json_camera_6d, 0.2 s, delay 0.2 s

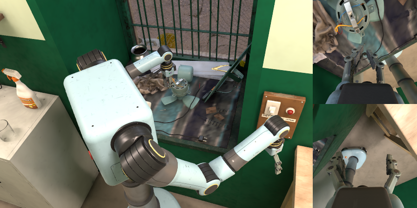R 455 235 1201, 12 67 73, 43 63 -65, 104. L 75 -105 1660, 13 67 73, 47 61 -64, 9. Camera 1342, -12 -67 -73
{"right": {"position": [0.455, 0.235, 1.201], "rotation": [0.897, -0.392, 0.206, 0.425, 0.631, -0.649], "gripper": 0.104}, "left": {"position": [0.075, -0.105, 1.660], "rotation": [0.873, -0.426, 0.236, 0.470, 0.606, -0.642], "gripper": 0.009}}

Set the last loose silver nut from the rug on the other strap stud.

{"right": {"position": [0.456, 0.235, 1.201], "rotation": [0.897, -0.391, 0.207, 0.425, 0.632, -0.648], "gripper": 0.104}, "left": {"position": [0.137, -0.167, 1.706], "rotation": [0.890, -0.405, 0.211, 0.439, 0.630, -0.641], "gripper": 0.007}}
